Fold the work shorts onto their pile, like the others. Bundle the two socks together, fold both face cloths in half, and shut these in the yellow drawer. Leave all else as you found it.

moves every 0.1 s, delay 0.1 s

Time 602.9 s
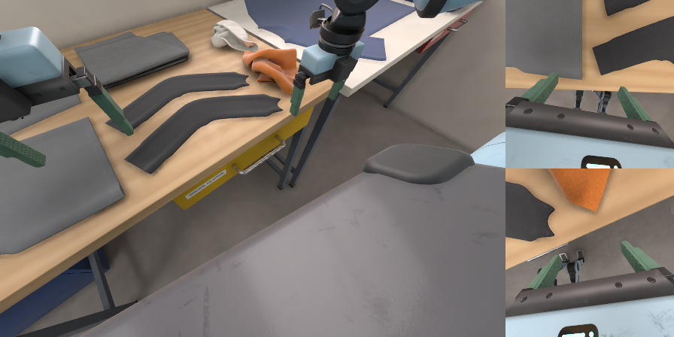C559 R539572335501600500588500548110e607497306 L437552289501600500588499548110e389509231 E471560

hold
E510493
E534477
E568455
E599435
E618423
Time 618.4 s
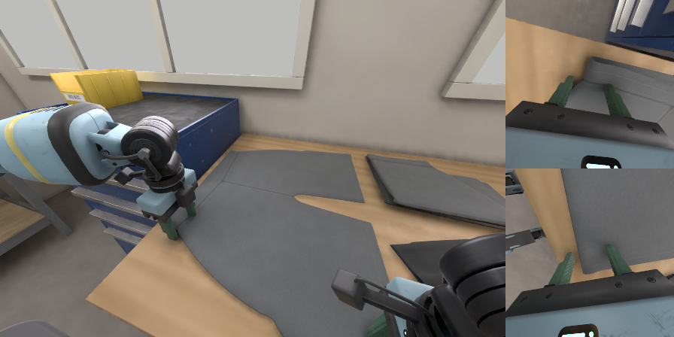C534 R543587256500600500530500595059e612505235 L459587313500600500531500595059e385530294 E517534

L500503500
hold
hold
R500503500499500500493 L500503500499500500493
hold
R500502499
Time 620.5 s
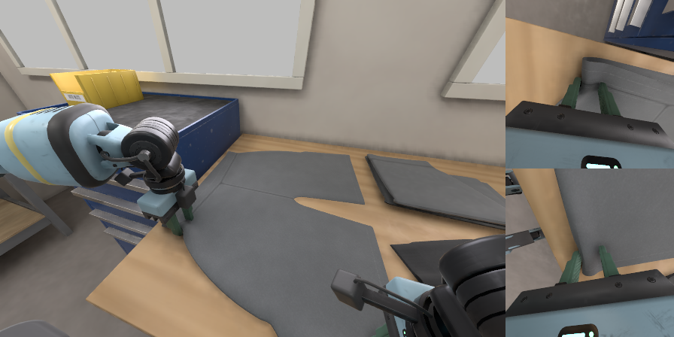C534 R543587256500600501530499595029e612504235 L459587314500600501531499595028e385530294 E517534

R500503499 L499503499
hold
R500503499499501500494 L499503499499500500494
hold
R500502499
hold
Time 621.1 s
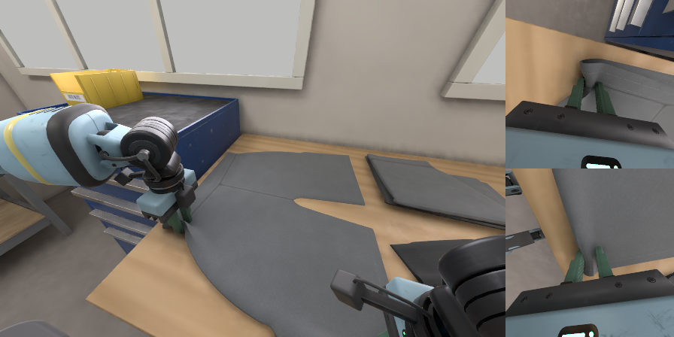C534 R543587256500600501531499595023e612504236 L459587314500600501531499595022e385530294 E517534

R500503499499500500493 L500504500499500501494
hold
L499503499
hold
R500502499499500501494 L499503499499499500493
hold
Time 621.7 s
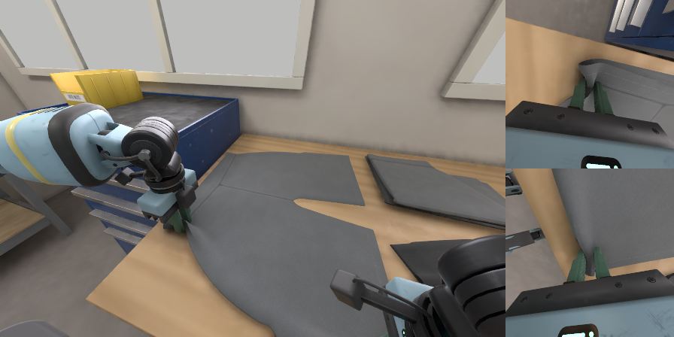C534 R543587256500600501531499595013e612504235 L459587314500600501531499595011e385530294 E517534

R501503499499500500500 L500504500499500500500
hold
R501503499499500500493 L499503499499500500497
R501503499499500500493
R500503499499500500496
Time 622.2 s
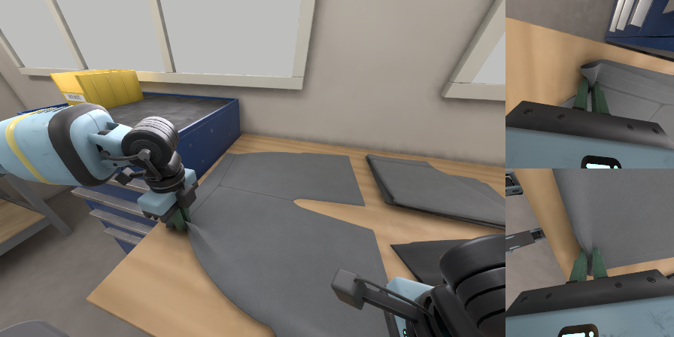C534 R543586256500600501531500595011e612505235 L459587314501600500530499595008e385530294 E517534

hold
R501503500499500500494
hold
R500503499
hold
R500502499
hold
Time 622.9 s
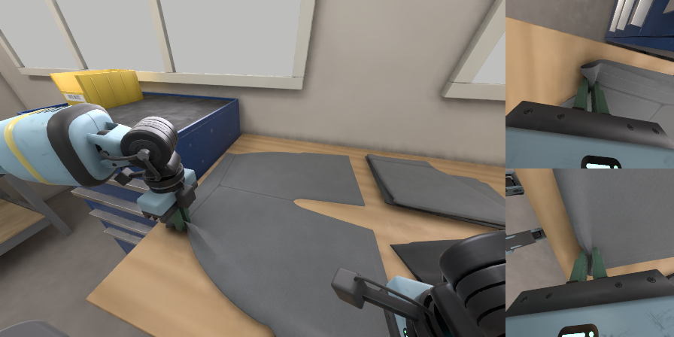C534 R543586256500600500531500595011e612504235 L459587314501600500530499595008e385530294 E517534

R501503500
hold
hold
R500503500
hold
hold
R501502500
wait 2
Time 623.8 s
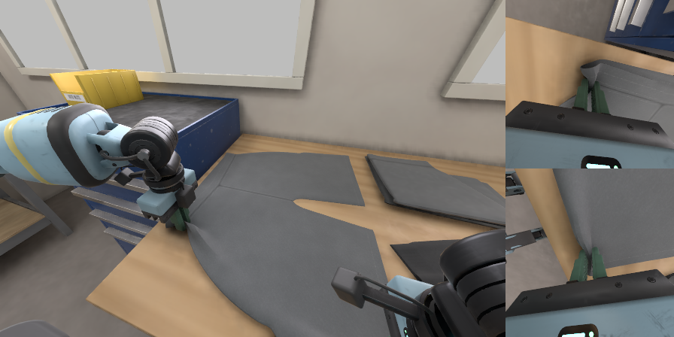C534 R543586256500600500531500595010e612504235 L459587314501600500530499595008e385530294 E517534

R500503500
hold
hold
hold
R500502500
hold
hold
hold
hold
R500503500
hold
hold
hold
R500502500
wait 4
R500503500
hold
hold
R501502500
hold
hold
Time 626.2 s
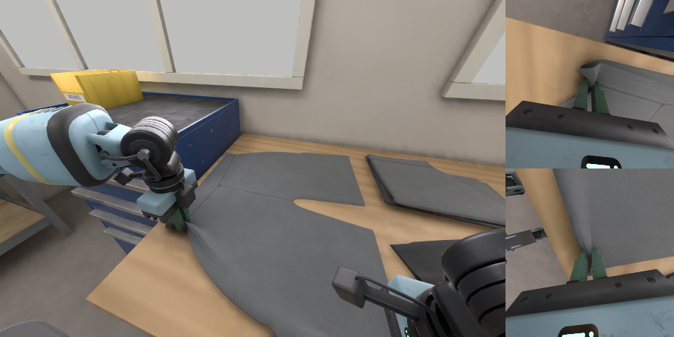C534 R543586256500600500531500595010e612504235 L459587314501600500530499595008e385530294 E517534

R500503500
hold
hold
hold
R500502500
hold
hold
hold
R500503500
hold
hold
hold
R500502500
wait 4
R500498500 L499501498498500501500
R500492499498500500500 L498497496497500502500
R500485499496500501500 L498492494496500502500
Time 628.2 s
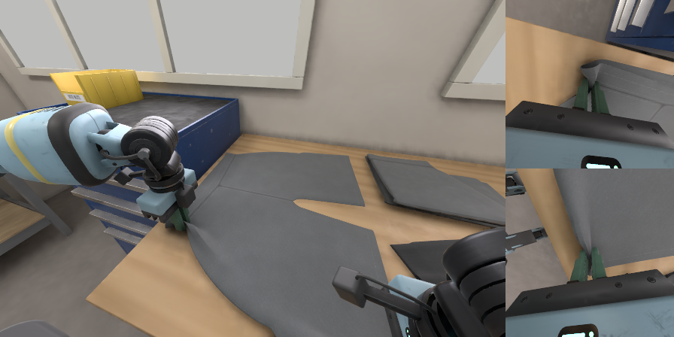C534 R543584256500600499531501595009e612504234 L459586313499600498530502595008e385530294 E517534

R500479499495500502500 L498488493495500502500
R500475499495500502500 L497485492495500502500
R500473499495500501500 L497484491494500502500
R500472498494500501500 L497484491494500502500
R500472499494499502500 L497484490494500502500
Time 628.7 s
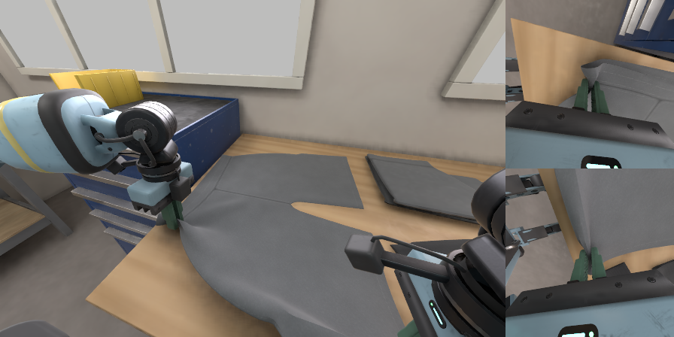C534 R543571255497599489531511595009e613501230 L457579308496599489530512595008e386528294 E517534

R500473499494499502500e501499497 L497485490493500502500
R500473499493500502500 L497485490493500502500
R500473499492500502500 L497486490493500503500
R499472499493500502500 L496487490493500503500
R499472499493500502500 L496486490493500502500e502493499
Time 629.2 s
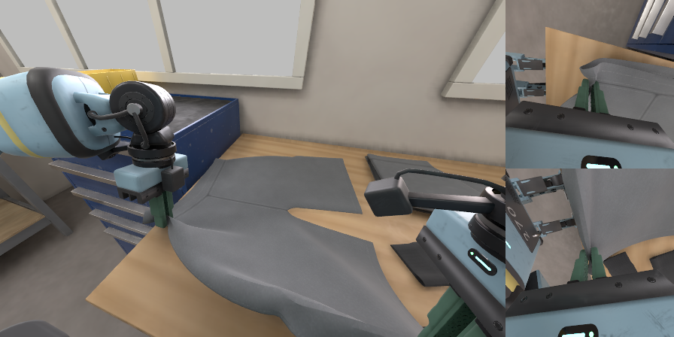C534 R542555255492597477529525592009e613499228 L455571303492597476529525592006e387525294 E517534

R500473499493500502500 L497486489493500502500e502492499
R500473500494500502500 L497485489494500502500
R500472500496500501500 L497484490495500502500
R500473500497500500500 L496483490
R501473501 L497482490
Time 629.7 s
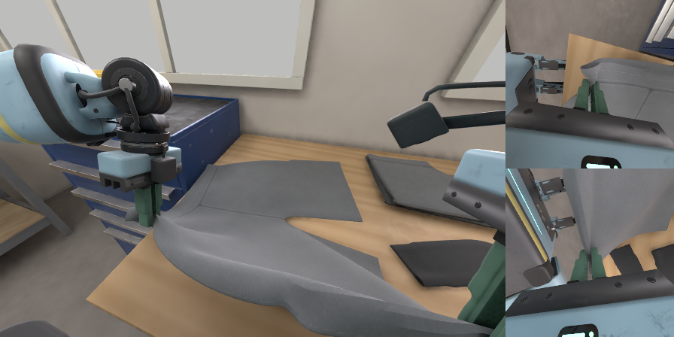C534 R542541255490594468528534590009e610496227 L454563297489594467528535589006e387522293 E517534

R501475501e496495499 L497482490
R501476502 L497483491
R500482502 L498487493
R500488501 L499491495
R500494500 L499495497
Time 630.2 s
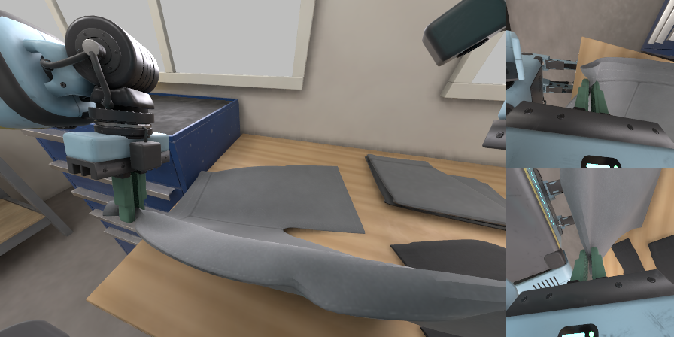C534 R543530255490594467528534590009e608493227 L453555293489594467528534589006e387519291 E517534

hold
hold
R500500500
hold
hold
hold
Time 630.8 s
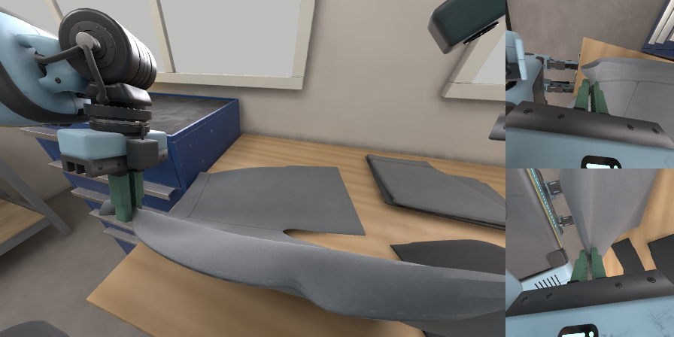C534 R543529255490594467528534590009e608492227 L452554293489594467528535589006e386519291 E517534

hold
hold
hold
hold
hold
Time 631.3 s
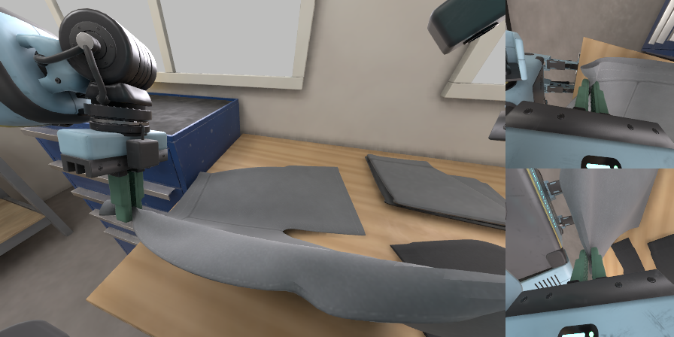C534 R543529255490594467528534590009e608492227 L452554293489594467528535589006e386519291 E517534

hold
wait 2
R501499500
R502497499499500501500 L502500500
R504493499498500501500 L504500499
R507489499497500501500 L507500499
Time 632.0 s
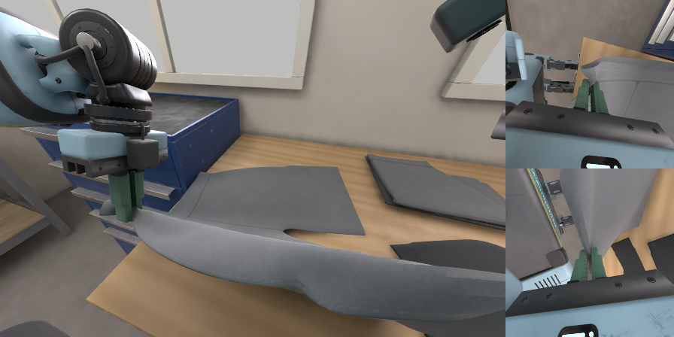C534 R543528255489594466528535589009e608493226 L453554293489594467528535589006e387519292 E517534

R509486498495501502500 L509500498500500500495
R511484497494501502500 L510501498e506494502
R512483498494500502500 L511501498
R511483497494500502500 L510500499
R510485497494500501500 L509500499500500499500
